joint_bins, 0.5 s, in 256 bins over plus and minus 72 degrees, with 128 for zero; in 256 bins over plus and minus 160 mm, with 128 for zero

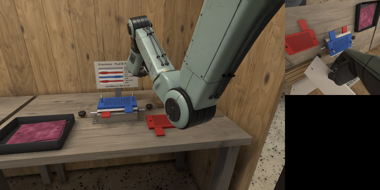R joints 44 13 117 -13 -93 -106, 407 -456 1079, -15 -89 -42, 63 24 -74, 0, tips 20 47 147, 25 65 150, 5 62 149, -16 60 145. Torso joints 763. Base. Camera 158 280 1261, 32 -87 -37, -94 -35 0

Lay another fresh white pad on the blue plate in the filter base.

109 115 129 115 138 85 0 127 127 127 128 128 128 128 128 128 128 128 128 128 128 128 128
